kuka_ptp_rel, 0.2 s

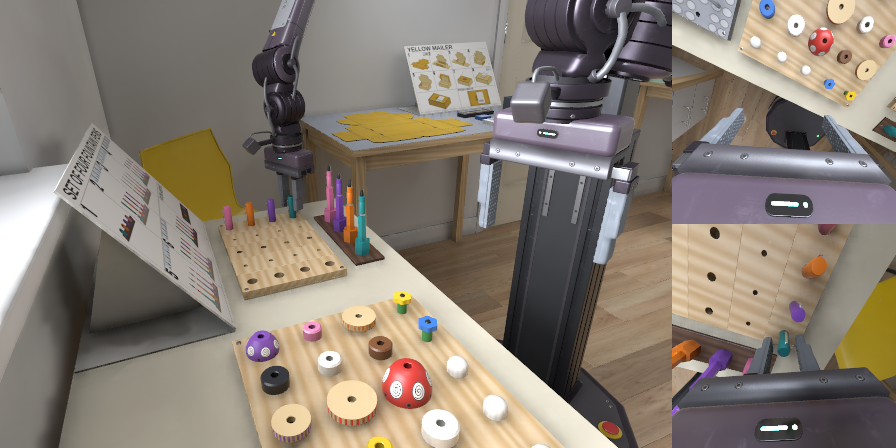R joints 32 71 -85 85 -38 -12 95, 308 -436 771, 1 0 -100, 4 -100 0, 31. L joints -4 -6 -4 106 -26 -104 29, 420 143 928, 0 0 -100, 0 -100 0, 110. Torso joints 875. Camera 856 304 1133, -61 -67 -42, -73 69 -3

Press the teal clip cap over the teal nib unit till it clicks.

R: GRIP(0.5)
